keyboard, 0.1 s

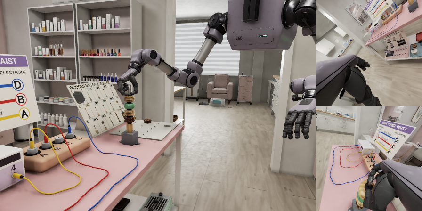R -137 152 1052, 19 94 -28, -87 3 -48, 8, tips 15 28 108, 22 58 110, 5 44 63, -12 43 56, -28 40 51. L 493 244 769, -6 97 -24, 86 17 47, 96, tips 15 12 123, 26 -105 124, 5 -106 125, -16 -106 122, -40 -102 103. Base. Camera 1141, 0 18 98, 100 -1 0

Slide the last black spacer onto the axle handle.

R> x8
